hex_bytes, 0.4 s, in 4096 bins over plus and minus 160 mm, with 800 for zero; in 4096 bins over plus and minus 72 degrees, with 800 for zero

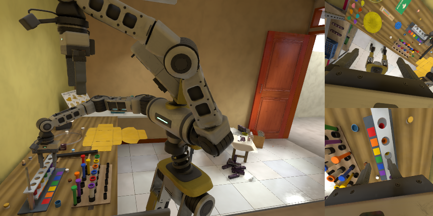R -537 556 797, 1 100 -6, -98 -1 -22, 47. L -212 82 454, 0 100 0, -56 0 83, 110. Base. Camera 693, 2 27 96, 100 -7 0

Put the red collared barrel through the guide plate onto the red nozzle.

9313DB7FA7F98AA819938800800800800800800000800800800
